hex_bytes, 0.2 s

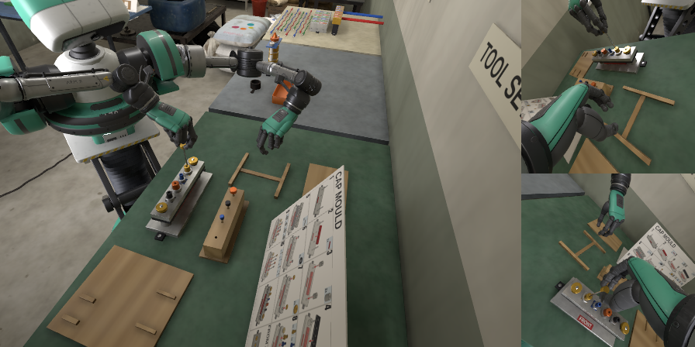R -201 514 646, 3 100 0, 99 -3 -10, 9, tips 16 33 124, 24 56 125, 6 58 125, -10 43 56, -22 41 51. L 55 568 709, -1 100 1, 80 0 60, 31, tips 15 -24 125, 24 -70 126, 7 -70 126, -10 -40 66, -21 -39 60. Base. Camera 702, 3 70 72, 100 -4 0

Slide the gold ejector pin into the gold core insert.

7FE801820800800800FFF800800800800800800800800800800800800800800800800800800800800800AC2800800800800800800800800800800800800800800800800800800
